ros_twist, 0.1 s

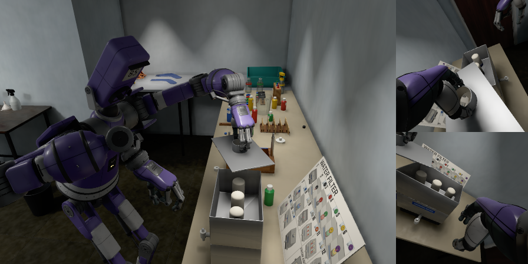R 470 -250 308, 0 0 -100, 100 8 0, 45, tips 15 17 124, 24 77 125, 7 77 125, -10 40 66. L 579 100 342, 0 1 -100, -65 76 1, 48, tips 16 -15 125, 24 -77 125, 6 -78 125, -10 -43 56. Base. Camera 831 -763 818, -39 81 -43, 91 42 -4

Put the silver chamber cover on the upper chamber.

right_twist: {linear: {x: 0.000, y: 0.000, z: 0.000}, angular: {x: 0.00, y: 0.00, z: 0.00}}
right_gripper: {position: 0.045}
right_thumb: {thumb_x: 0.000, thumb_y: 0.000, thumb_z: 0.000}
right_index: {index_x: 0.000, index_y: 0.000, index_z: 0.000}
right_middle: {middle_x: 0.000, middle_y: 0.000, middle_z: 0.000}
right_ring: {ring_x: 0.000, ring_y: 0.000, ring_z: 0.000}
left_twist: {linear: {x: 0.074, y: -0.260, z: 0.049}, angular: {x: 0.00, y: 0.01, z: -0.61}}
left_gripper: {position: 0.033}
left_thumb: {thumb_x: 0.000, thumb_y: 0.000, thumb_z: 0.000}
left_index: {index_x: 0.000, index_y: 0.000, index_z: 0.000}
left_middle: {middle_x: 0.000, middle_y: 0.000, middle_z: 0.000}
left_ring: {ring_x: 0.000, ring_y: 0.000, ring_z: 0.000}
cmd_vel: {linear: {x: 0.000, y: 0.000}, angular: {z: 0.00}}
